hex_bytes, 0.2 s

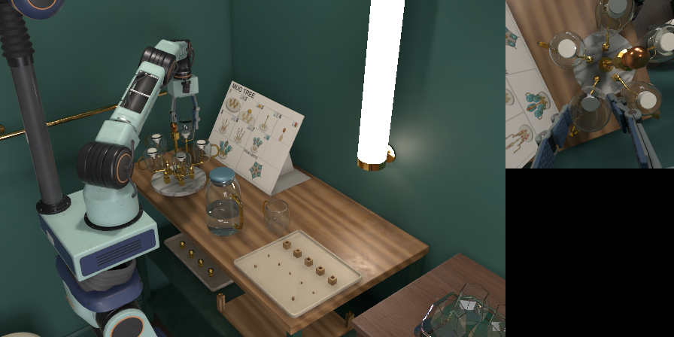R -259 905 1862, -1 100 -6, -86 -4 -50, 65. Base. Camera 1894, -1 51 86, 100 2 0

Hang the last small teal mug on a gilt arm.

7F17F693C800800800959800800800
